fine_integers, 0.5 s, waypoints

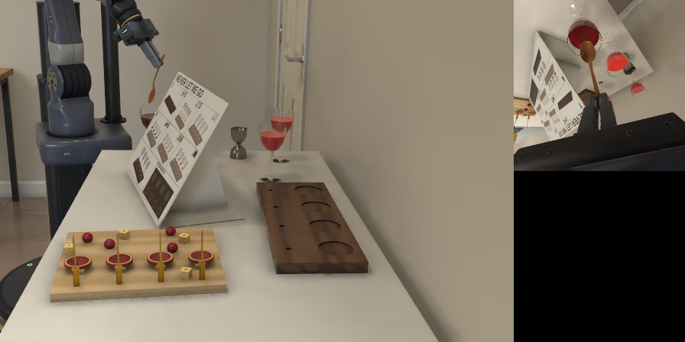R 406 204 1096, 43 42 -80, -70 71 0, 7. Base. Camera 2107 -201 1348, -88 37 -31, 38 93 3
40639,20363,109616,-9555,23357,3225,677,0,0,0

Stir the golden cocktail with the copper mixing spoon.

40827,20195,110227,-9556,23355,3230,47,0,0,0
